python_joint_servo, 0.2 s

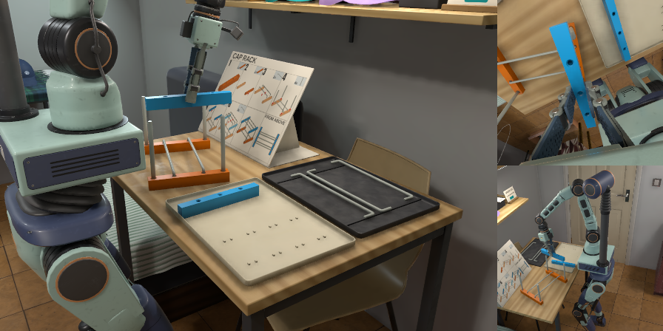R joints -15 10 2 125 8 58 26, 314 121 247, -25 6 -97, -25 -97 1, 21. Torso joints 397. Base. Camera -189 -873 498, 52 77 -37, 83 -56 0
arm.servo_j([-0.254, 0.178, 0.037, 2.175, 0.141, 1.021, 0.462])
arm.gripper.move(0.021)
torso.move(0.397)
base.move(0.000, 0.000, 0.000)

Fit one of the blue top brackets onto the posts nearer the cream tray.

arm.servo_j([-0.297, 0.225, 0.064, 2.169, 0.177, 0.963, 0.544])
arm.gripper.move(0.000)
